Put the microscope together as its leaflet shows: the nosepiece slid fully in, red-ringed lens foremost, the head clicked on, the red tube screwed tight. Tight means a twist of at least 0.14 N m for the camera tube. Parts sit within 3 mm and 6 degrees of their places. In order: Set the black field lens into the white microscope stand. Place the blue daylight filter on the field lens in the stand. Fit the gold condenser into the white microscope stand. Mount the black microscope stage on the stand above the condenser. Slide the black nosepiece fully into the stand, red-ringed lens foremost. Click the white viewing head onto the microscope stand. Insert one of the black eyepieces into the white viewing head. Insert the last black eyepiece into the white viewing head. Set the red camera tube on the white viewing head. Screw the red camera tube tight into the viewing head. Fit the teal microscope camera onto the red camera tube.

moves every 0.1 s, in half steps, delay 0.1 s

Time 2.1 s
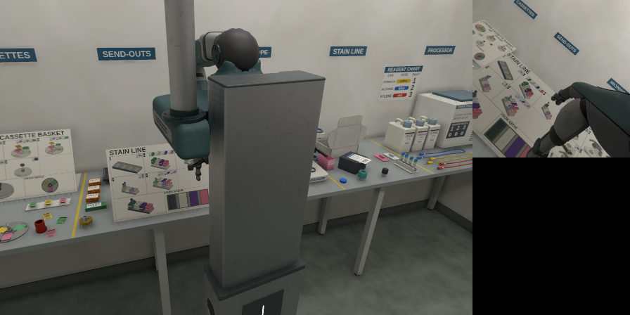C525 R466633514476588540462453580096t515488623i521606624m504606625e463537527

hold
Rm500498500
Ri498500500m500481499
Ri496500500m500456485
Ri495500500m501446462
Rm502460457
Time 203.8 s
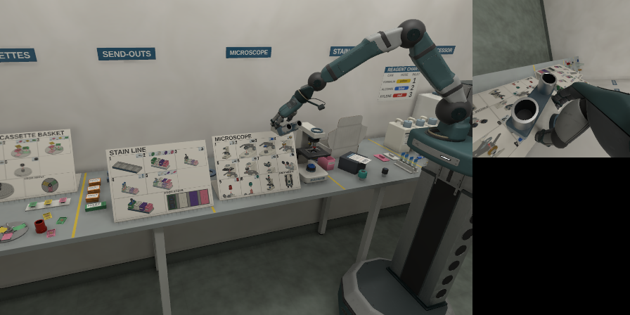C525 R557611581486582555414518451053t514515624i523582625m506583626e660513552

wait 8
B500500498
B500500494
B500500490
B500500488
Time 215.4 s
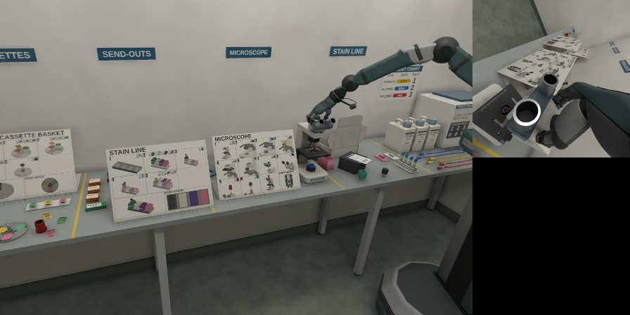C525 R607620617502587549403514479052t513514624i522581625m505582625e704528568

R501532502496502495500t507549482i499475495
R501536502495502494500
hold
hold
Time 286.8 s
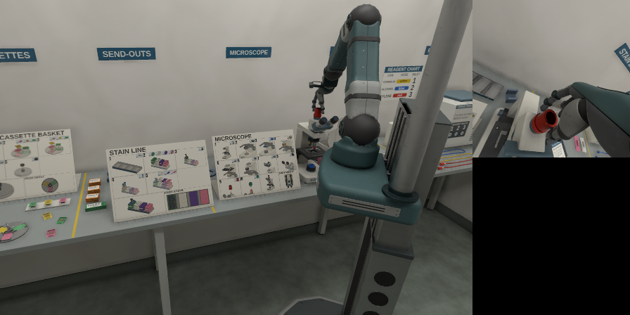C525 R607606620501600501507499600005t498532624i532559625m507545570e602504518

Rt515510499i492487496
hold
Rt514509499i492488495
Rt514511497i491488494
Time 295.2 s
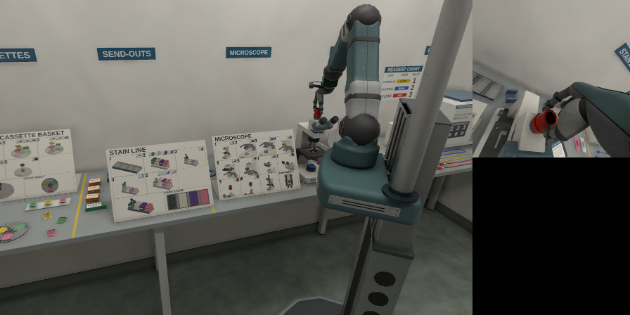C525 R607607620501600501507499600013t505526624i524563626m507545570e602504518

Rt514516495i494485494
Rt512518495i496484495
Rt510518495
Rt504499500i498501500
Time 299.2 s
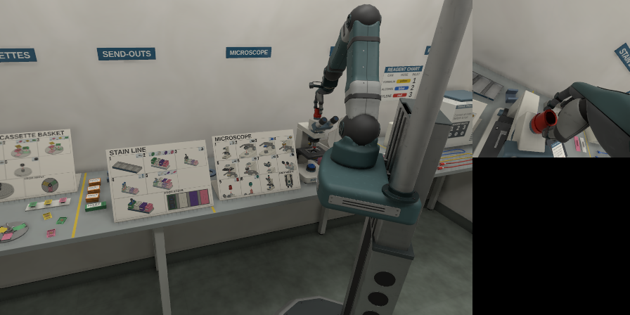C525 R607607620501600501507499600015t510525624i519565626m507545570e602504518

Rt512517495
hold
Rt502498500i498502500
Rt501495500i498505500
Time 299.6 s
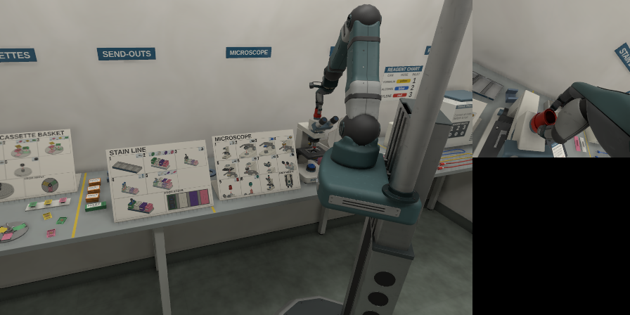C525 R607607620501600501507499600017t516524624i515567626m507545570e602504518

Rt500495500i500504500
R500500500t493498500i507502500
Rt485503500i514497500
Rt482508500i517493500
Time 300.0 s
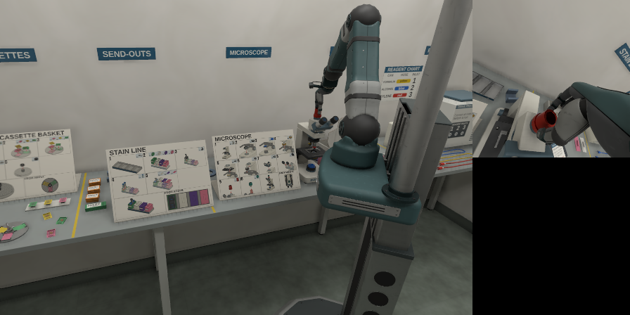C525 R607607620501600501507499600022t508520625i522570626m507545570e602504518

Rt487510499i511491499
Rt498511500i503490499
Rt507514499i494486497
Rt512515498i491484495
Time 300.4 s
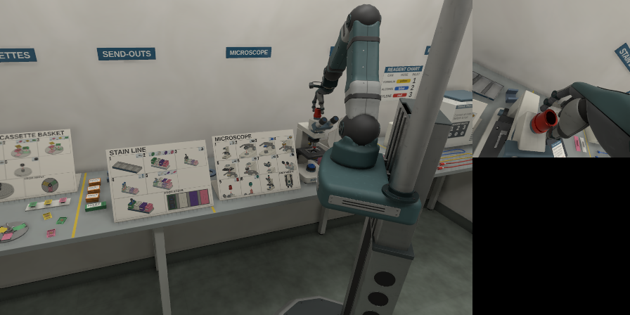C525 R607607620501600501507499600005t499532624i532559625m507545570e602504518

Rt514510499i492487496
Rt514509499i492488496
Rt514510498i491488495
Rt514511497
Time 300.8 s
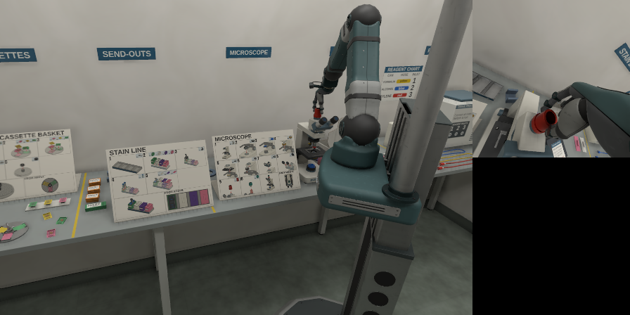C525 R607607620501600501507499600010t502528624i528561626m507545570e602504518

Rt515513496i492487494
Rt515514496i492487494
Rt515516495
Rt513517495i495484494
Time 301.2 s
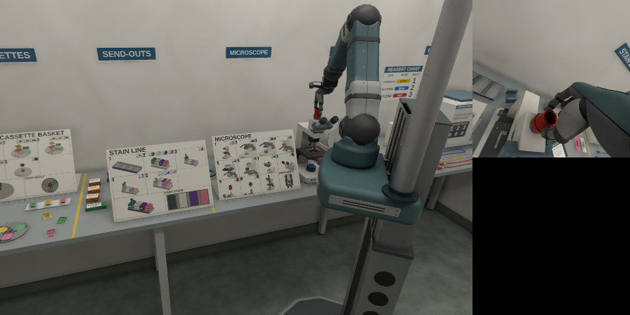C525 R607607620501600501507499600016t510524624i519565626m507545570e602504518

Ri498483495
Rt504499500i498501500
Rt502496499i500504500
Rt501496500i499504500
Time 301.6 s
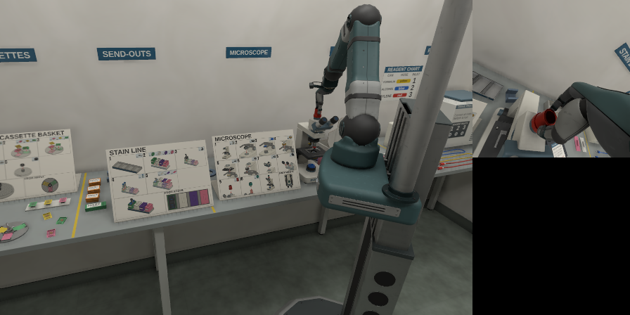C525 R607607620501600501507499600020t516522624i515568626m507545570e602504518

Rt496497500i503502500
Rt488501500i511499500
Rt482506500i516494500
Rt484509500i515492500
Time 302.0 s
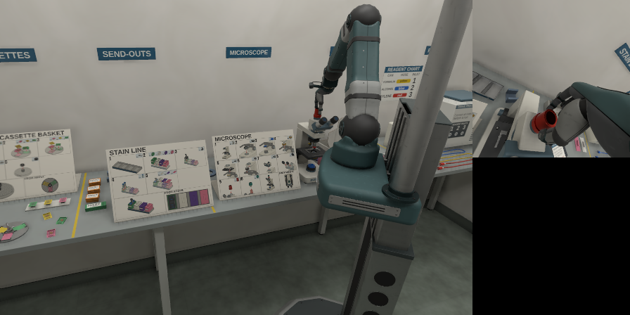C525 R607607620501600501507499600020t504522624i526568626m507545570e602504518

Rt493510500i507491499
Rt504513499i498488497
Rt511516498i491484495
Rt515510499
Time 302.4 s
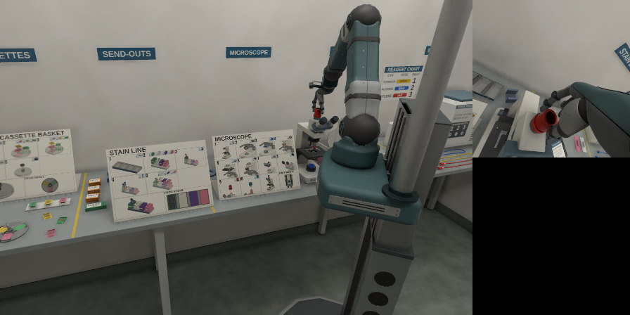C525 R607607620501600501507499600005t498532624i532559625m507545570e602504518

Ri492488496
hold
Rt514511498i492488495
Rt514512496i491487494
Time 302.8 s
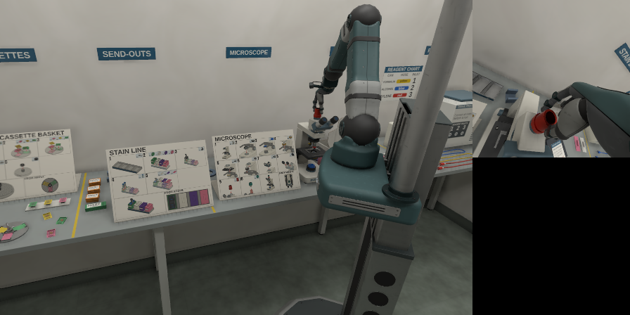C525 R607607620501600501507499600010t503528625i528561626m507545570e602504518

Rt515513496i491487494
Rt515515495i493486494
Rt513517495i495485494
Rt511518495i497484495
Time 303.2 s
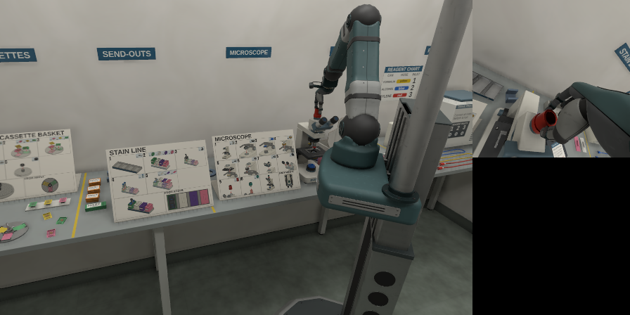C525 R607607620501600501507499600016t513524624i518565626m507545570e602504518

Rt505500500i496501500
Rt503498499i498503500
Rt502495500i499504500
Rt498497500i501503500
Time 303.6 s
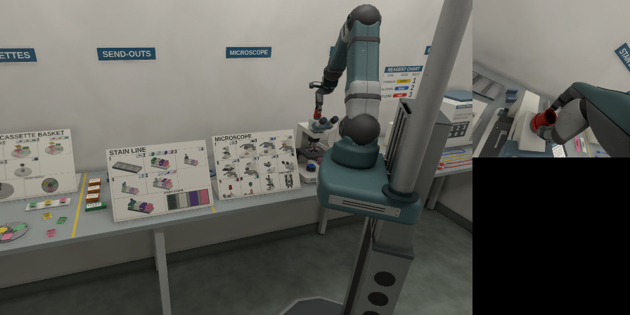C525 R607607620501600501507499600020t516522624i515569626m507545570e602504518

Rt491499500i508501500
Rt484504500i515496500
Rt482508500i516492500
Rt489509500i510491500
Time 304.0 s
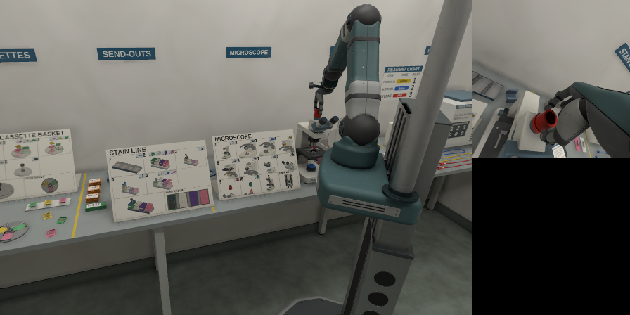C525 R607607620501600501507499600018t501523625i530566626m507545570e602504518

Rt500512499i501489498
Rt509515499i493486496
Rt512515498i490484495
Rt514510500i492487496
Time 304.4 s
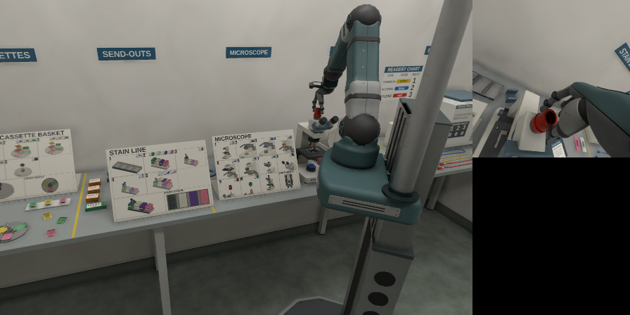C525 R607607620501600501507499600005t499532624i531559626m507545570e602504518

Rt514509499i492488495
Rt515510498
Rt515511497i492487494
Rt515513496i492487494
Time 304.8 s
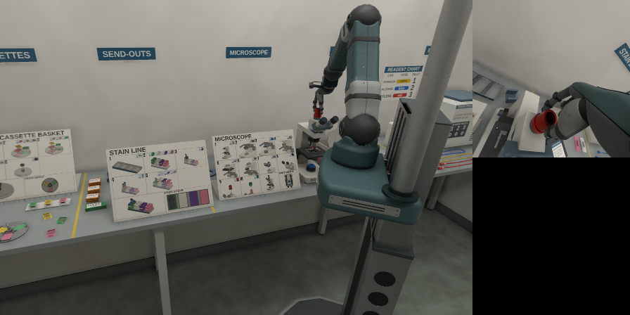C525 R607607620501600501507499600011t503528624i528562626m507545570e602504518

Rt515514495i492486494
Rt515516495i493485494
Ri495484495
Rt511518495
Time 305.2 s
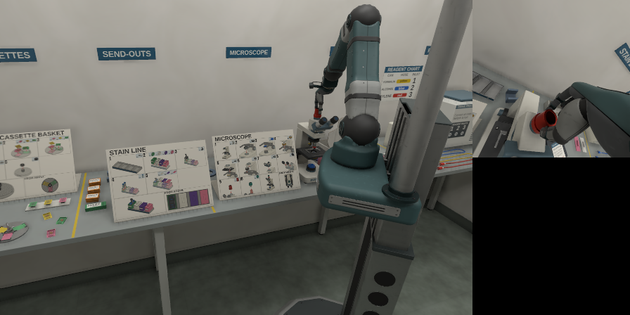C525 R607607620501600501507499600016t513524624i517565626m507545570e602504518

Rt504499500i498502500
Rt502496500i499504500
Rt500495499i499504499
Rt494497499i505502499
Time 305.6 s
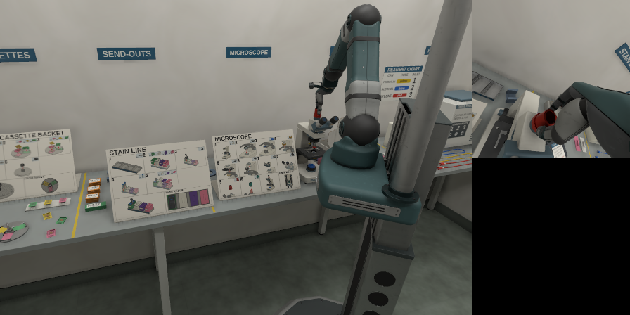C525 R607607620501600501507499600022t516520624i515570625m507545570e602504518

Rt486502500i512499500
Rt482507500i517494500
Rt484509500i513492500
Rt495510500i505490499
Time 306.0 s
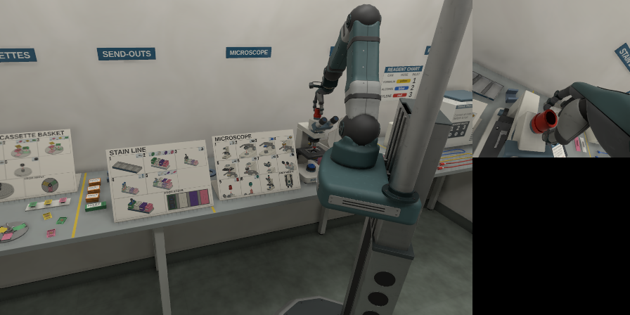C525 R607607620501600501507499600013t496526624i533564626m507545570e602504518

Rt506514500i496487498
Rt513516499i491484496
Rt514510499
Rt514509499i492488496
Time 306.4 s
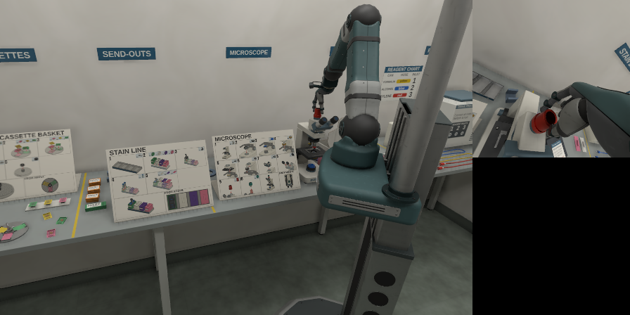C525 R607607620501600501507499600006t500531624i531559626m507545570e602504518

Rt514510498i492488495
Rt514511497i492488494
Rt515513497i492487494
Rt515514496i492487494
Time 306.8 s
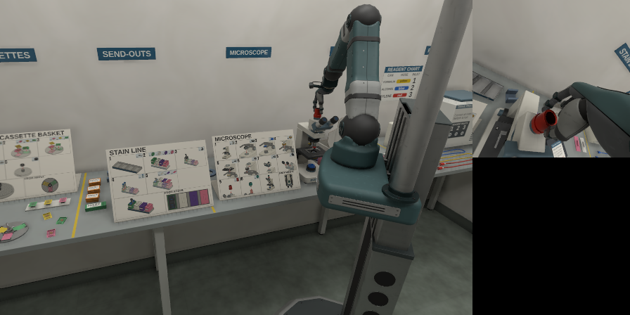C525 R607607620501600501507499600013t505526624i525563626m507545570e602504518

Rt515515495i493486494
Rt513517495i494485495
Rt511518495
Rt505500500i497501500
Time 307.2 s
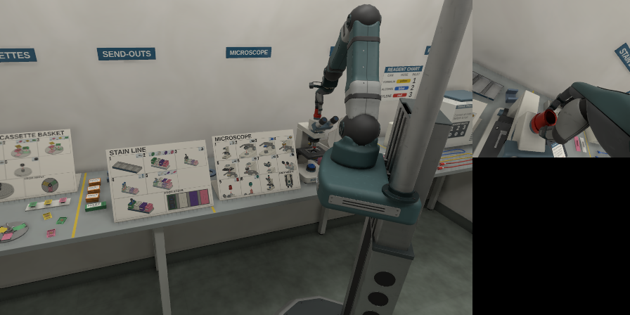C525 R607607620501600501507499600016t514524625i516566626m507545570e602504518

Rt502497499i498503500
Rt501495499i499504499
R500500500t497497499i502503499
Rt490500500i510500500
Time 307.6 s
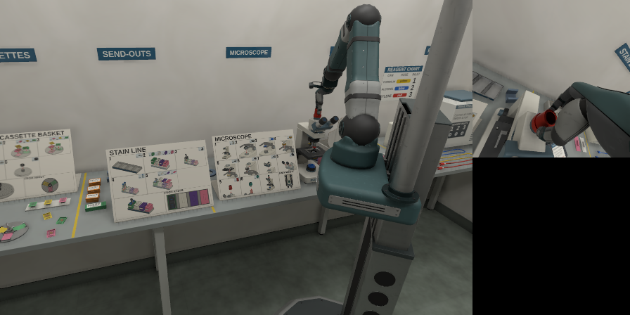C525 R607607620501600501507499600023t514520624i516570625m507545570e602504518

Rt483505500i516496500
Rt483509500i516492500
Rt490510500i508491500
Rt502512500i499488499
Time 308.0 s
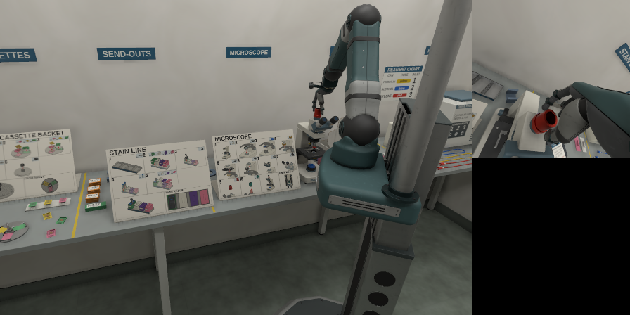C525 R607607620501600501507499600012t496527624i533563626m507545570e602504518

Rt511515499i492485496
Rt513515498i491484495
Rt514509500i492488496
Rt515509499i492488495
Rt515509498i491488494
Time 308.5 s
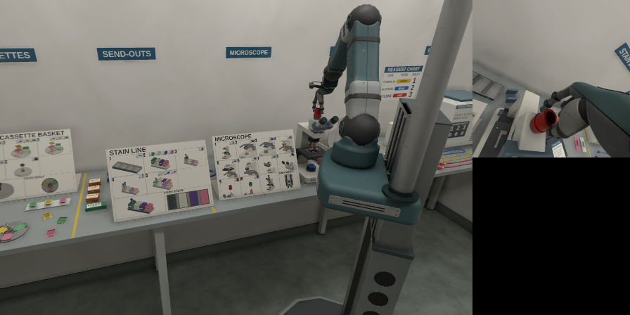C525 R607607620501600501507499600007t500530624i530560626m507545570e602504518

Rt515511497i491487494
Rt516513496i492487494
Rt515514495i492486494
Rt514516495
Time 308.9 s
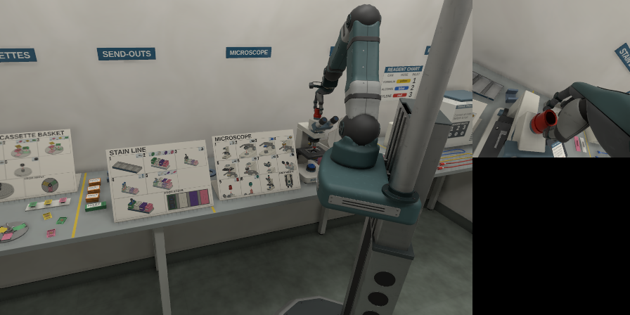C525 R607607620501600501507499600014t507526624i523564626m507545570e602504518

Rt512517495i496483495
Ri499483495
Rt503498500i498502500
Rt502495500i499505500
